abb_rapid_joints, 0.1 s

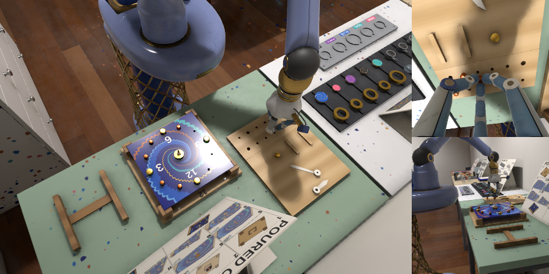R joints -55 54 -52 110 60 48 102, 483 119 51, 1 1 -100, -67 -74 -1, 8, tips 0 -11 146, 10 6 146, -11 6 146. Torso joints 586. Base. Camera 721 -294 715, -41 29 -86, 55 83 1
MoveAbsJ [-54.8,53.9,-51.7,110.1,59.8,47.6,101.6], vmax, fine, tool0;
g_MoveTo 7.8;
Set_thumb [0.0,-11.4,146.0];
Set_index [10.3,6.0,145.7];
Set_middle [-10.5,6.4,145.9];
Set_torso [586.2];
Set_base [0.0,0.0,0.0];

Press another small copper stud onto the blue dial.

MoveAbsJ [-54.7,48.4,-54.7,116.1,57.1,47.2,97.8], vmax, fine, tool0;
g_MoveTo 0.0;
Set_thumb [0.0,-7.2,144.2];
Set_index [5.0,3.1,142.9];
Set_middle [-3.9,2.1,142.3];
